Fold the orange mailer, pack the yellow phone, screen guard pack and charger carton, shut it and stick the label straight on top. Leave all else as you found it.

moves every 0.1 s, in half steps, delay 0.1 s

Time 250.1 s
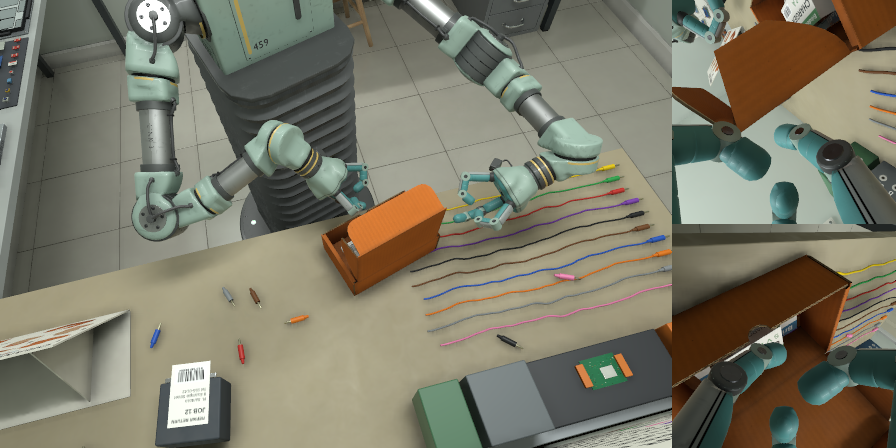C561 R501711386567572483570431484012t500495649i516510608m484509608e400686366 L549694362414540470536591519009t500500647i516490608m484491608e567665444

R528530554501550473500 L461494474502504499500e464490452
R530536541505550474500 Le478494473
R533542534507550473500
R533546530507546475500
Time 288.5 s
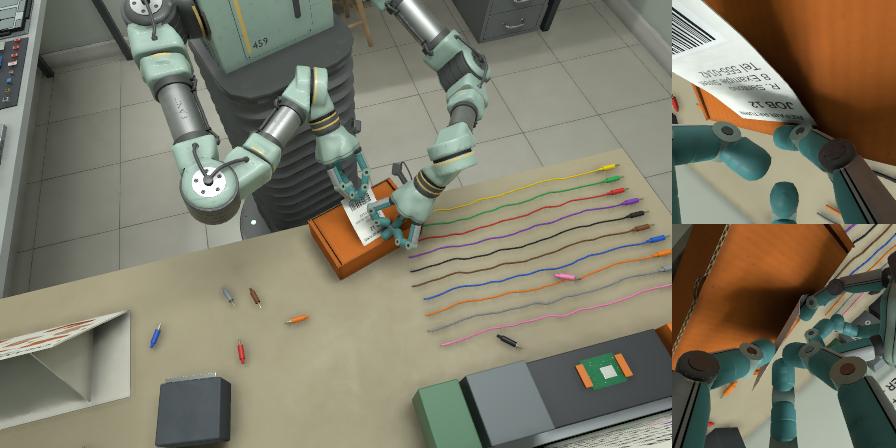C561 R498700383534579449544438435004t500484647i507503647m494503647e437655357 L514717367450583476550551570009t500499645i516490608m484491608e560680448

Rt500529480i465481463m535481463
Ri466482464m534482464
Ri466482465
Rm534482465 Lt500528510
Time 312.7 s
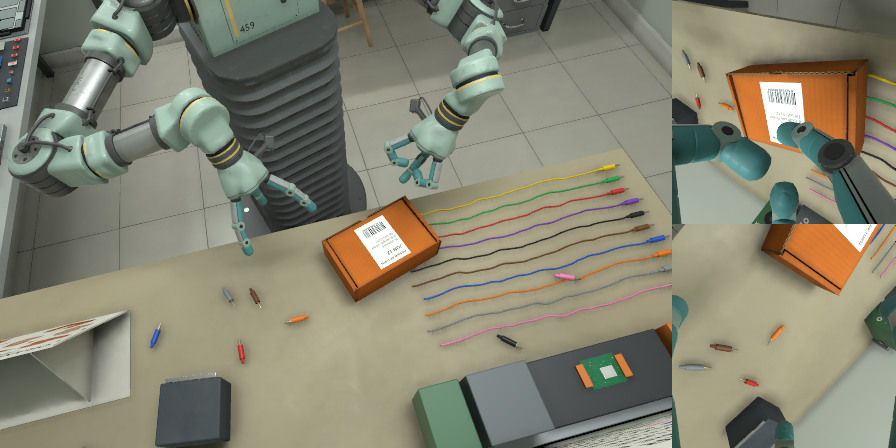C561 R457685361536589471543456421142t500417647i571541646m429541646e368644369 L525690388452584477551549571010t500501647i516490608m484491608e566660468

L580460569
L560472551
hold
hold
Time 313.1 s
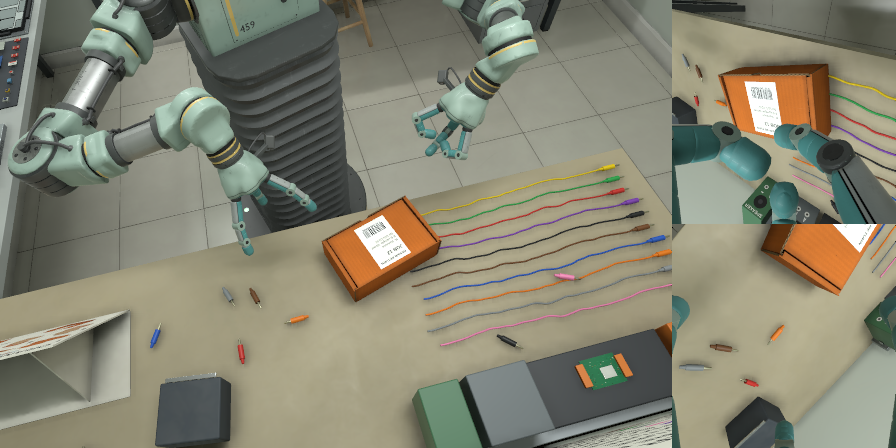C561 R457685361536589471543456421142t500418647i571541646m429541646e368644369 L538683398451584477551549571009t500500647i516490608m484491608e572655479

hold
hold
hold
hold
hold
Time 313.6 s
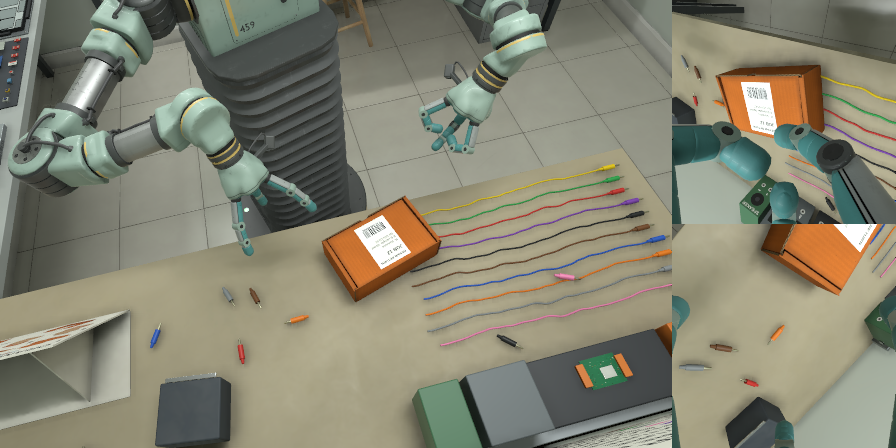C561 R457685361536589471543456421142t500418647i571541646m429541646e368644369 L541682400451584477551549571009t500500647i516490608m484491608e573654480

R497496505
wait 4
Lt500504502i501500504m499499504
Lt500524507i509495521m491495521
Lt500549508i529483537m471483537
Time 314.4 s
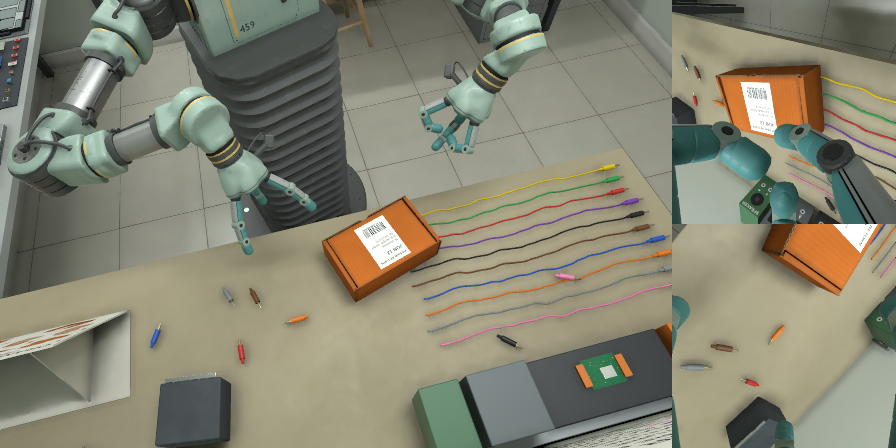C561 R457685362536589471543456421142t500418647i571541646m429541646e367644369 L541682400451584477551549571009t500501647i516490609m484491609e573654480

Lt500568500i544475534m456475534
Lt500559493i546473518m454473518
Lt500537491
Lt500516495i515491499
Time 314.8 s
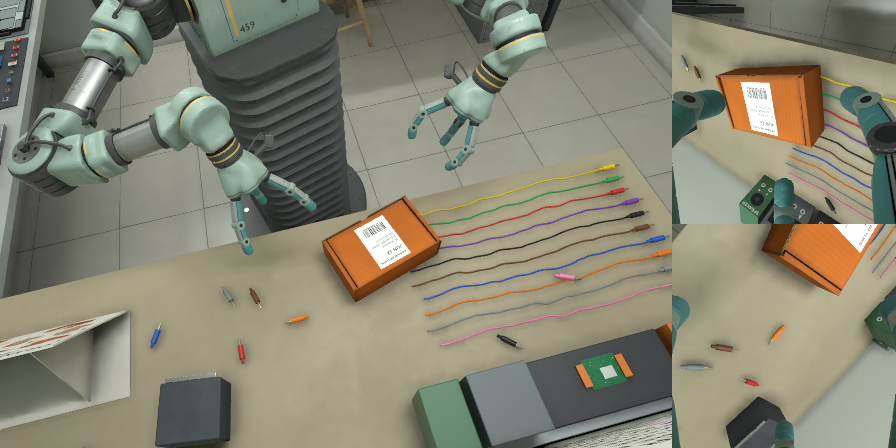C561 R457685362536589471543456421142t500418647i571541646m429541646e367644369 L541682400451584477551549571114t500566652i556468648m444468648e573654480

Li505497499m495497499
hold
hold
hold
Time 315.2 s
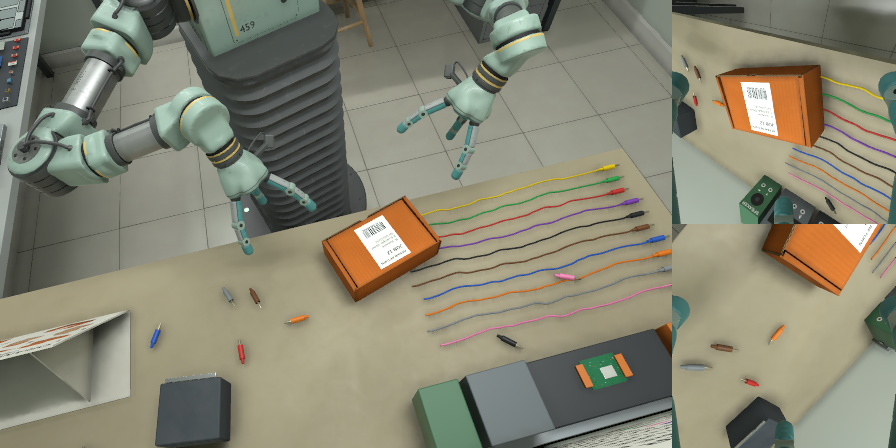C561 R457685362536589471543456421142t500418647i571541646m429541646e367644369 L541682400451584477551549571142t500582647i571459647m429459647e573654480

hold
hold
hold
hold
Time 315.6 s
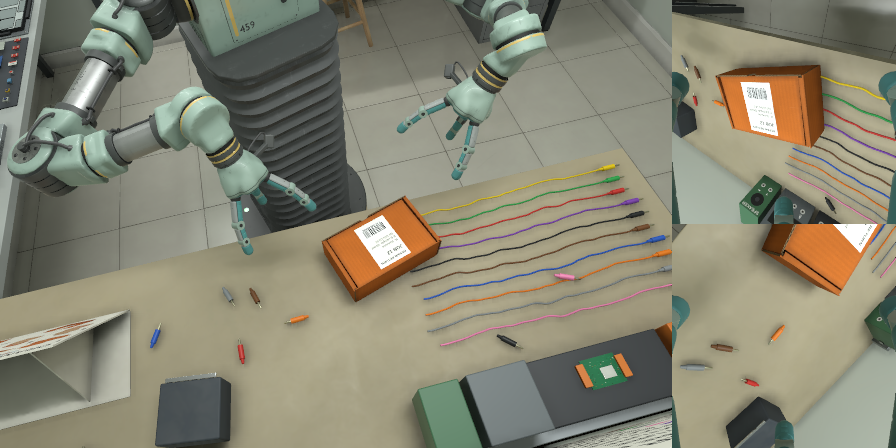C561 R457685362536589471543456421142t500418647i571541646m429541646e367644369 L541682400451584477551549571142t500582647i571459647m429459647e573654480

hold
hold
hold
hold
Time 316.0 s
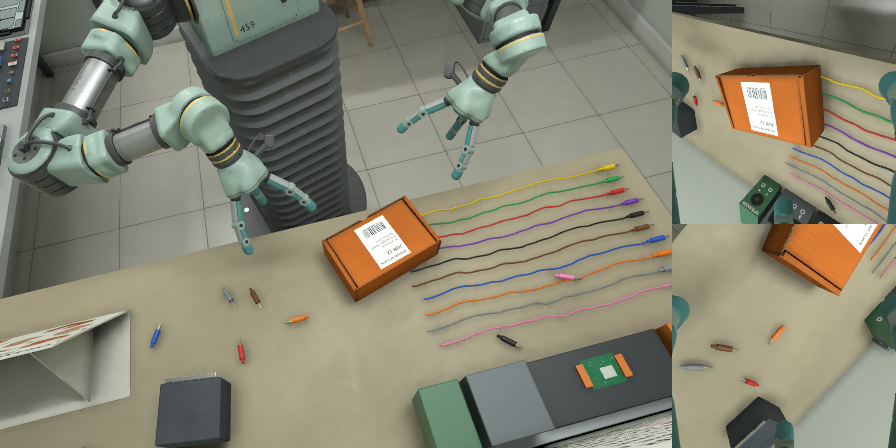C561 R457685362536589471543456421142t500418647i571541646m429541646e367644369 L541682400451584477551549571142t500582647i571459647m429459647e573654480

done
